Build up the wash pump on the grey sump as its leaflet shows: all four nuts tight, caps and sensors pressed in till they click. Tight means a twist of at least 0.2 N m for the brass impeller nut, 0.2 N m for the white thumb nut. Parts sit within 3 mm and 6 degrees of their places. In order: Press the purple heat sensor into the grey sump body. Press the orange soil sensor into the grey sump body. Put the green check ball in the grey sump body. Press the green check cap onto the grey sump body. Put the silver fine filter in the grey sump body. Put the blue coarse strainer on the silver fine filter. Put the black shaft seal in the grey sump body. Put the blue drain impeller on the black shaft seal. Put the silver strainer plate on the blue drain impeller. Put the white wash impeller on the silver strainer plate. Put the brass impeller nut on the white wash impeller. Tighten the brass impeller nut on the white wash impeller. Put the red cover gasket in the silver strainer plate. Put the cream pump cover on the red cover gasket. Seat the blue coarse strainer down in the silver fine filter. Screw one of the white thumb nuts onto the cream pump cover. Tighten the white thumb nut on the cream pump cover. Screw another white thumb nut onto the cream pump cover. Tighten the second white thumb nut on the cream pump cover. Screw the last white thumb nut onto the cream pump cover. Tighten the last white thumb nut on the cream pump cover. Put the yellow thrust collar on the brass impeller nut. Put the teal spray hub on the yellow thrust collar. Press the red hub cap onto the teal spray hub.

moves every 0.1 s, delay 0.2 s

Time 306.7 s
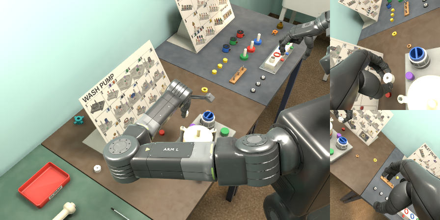C547 R622697508500600500410500544062t515509624i524585626m506585625r490540566l478539560e710681473 L521738470502600501482501402017t515470624i524437626m506439625r490457556l478458551e476683376

L499509492
L500506497
hold
hold
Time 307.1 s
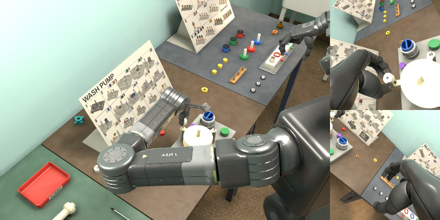C547 R622697508500600500410500544062t515509624i524585626m506585625r490540566l478539560e710681473 L520740464503600500477500403017t515470624i524437626m506439625r490457556l478458551e476683372

hold
L500501500499500499500
L500503500498500498500i498509497
L500503500
L500502499500500499500
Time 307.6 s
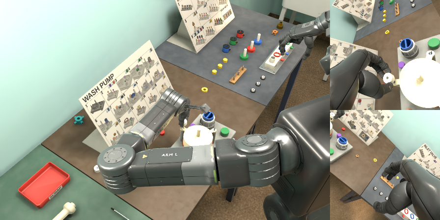C547 R622697508500600500410500544062t515509624i524585626m506585625r490540566l478539560e710681473 L520741464504600499477500403017t515470624i524437626m506439625r490457556l478458551e476683372

L500501499
L500501499
L500502499
L500503499
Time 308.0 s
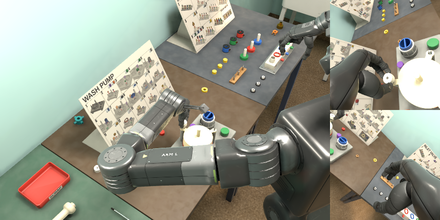C547 R622697508500600500410500544062t515509624i524585626m506585625r490540566l478539560e710681473 L520742464505600498477499403017t515470624i524437625m506440625r490457556l478458551e476683372

L500503499
L500503499
R500499499
hold
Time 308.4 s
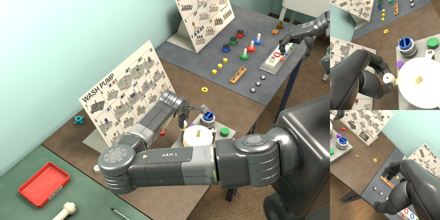C547 R622697508500600500410500544062t515509624i524585626m506585625r490540566l478539560e710681473 L521743464505600498477500403017t515471624i524437625m506440625r490457556l478458551e476684372

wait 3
Lt502487496m501503499
hold
L500502500
hold
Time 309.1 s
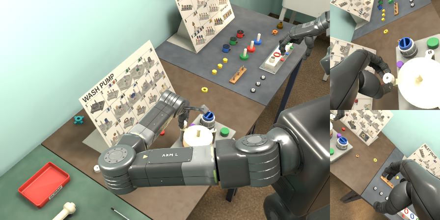C547 R622697508500600500410500544062t515509624i524585626m506585625r490540566l478539560e710681473 L521743464505600498477500403017t515470624i524437625m506440625r490457556l478458551e476684372

L500502499
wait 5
L501502499
hold
L500502499
